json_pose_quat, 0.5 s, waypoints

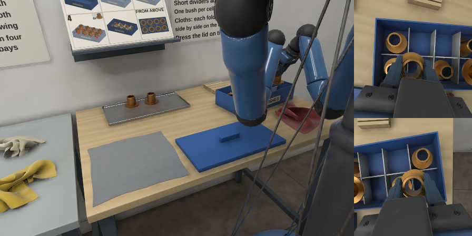R 503 -280 134, 48 12 -87, 23 -97 0, 43. L 477 -112 134, 50 4 -86, 8 -100 0, 43. Base. Camera -380 523 500, 84 -28 -47, -34 -94 -5
{"right": {"position": [0.503, -0.280, 0.134], "rotation": [0.031, -0.960, -0.112, -0.256], "gripper": 0.043}, "left": {"position": [0.477, -0.112, 0.134], "rotation": [0.012, -0.965, -0.037, -0.261], "gripper": 0.043}, "base": [0.000, 0.000, 0.000]}

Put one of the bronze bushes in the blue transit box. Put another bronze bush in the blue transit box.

{"right": {"position": [0.499, -0.312, 0.136], "rotation": [0.025, -0.962, -0.094, -0.257], "gripper": 0.033}, "left": {"position": [0.467, -0.148, 0.136], "rotation": [0.009, -0.965, -0.028, -0.261], "gripper": 0.033}}
